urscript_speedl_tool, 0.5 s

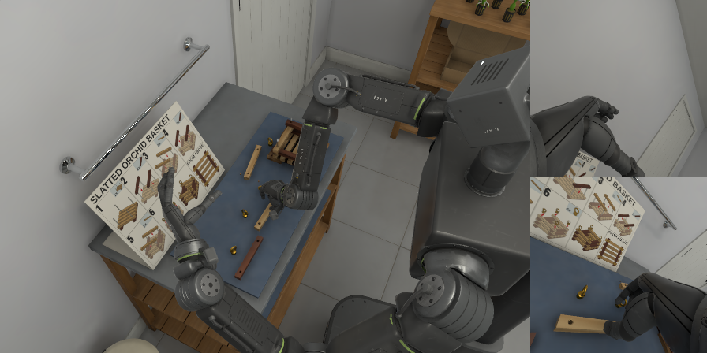R 3 1108 741, -15 98 9, -55 -16 82, 19, tips 13 17 104, 13 61 106, 5 37 62, -9 34 55, -18 33 50. L -142 684 501, 37 -15 92, 90 30 -31, 81, tips 13 10 103, 18 -89 104, 3 -89 105, -11 -90 102, -24 -88 86. Base. Camera 1195, 0 80 60, 100 0 0

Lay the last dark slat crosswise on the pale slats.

speedl(in_tool([0.208, -0.128, 0.025, 0.22, -0.03, -0.76]), a=5) # right
rq_move(196) # right
set_thumb([0.000, 0.000, 0.000]) # right
set_index([0.000, 0.000, 0.000]) # right
set_middle([0.000, 0.000, 0.000]) # right
set_ring([0.000, 0.000, 0.000]) # right
set_little([0.000, 0.000, 0.000]) # right
speedl(in_tool([0.000, 0.000, -0.001, 0.00, 0.00, 0.00]), a=5) # left
rq_move(0) # left
set_thumb([0.000, 0.000, 0.000]) # left
set_index([0.000, 0.000, 0.000]) # left
set_middle([0.000, 0.000, 0.000]) # left
set_ring([0.000, 0.000, 0.000]) # left
set_little([0.000, 0.000, 0.000]) # left
set_base([0.000, 0.000, 0.000])
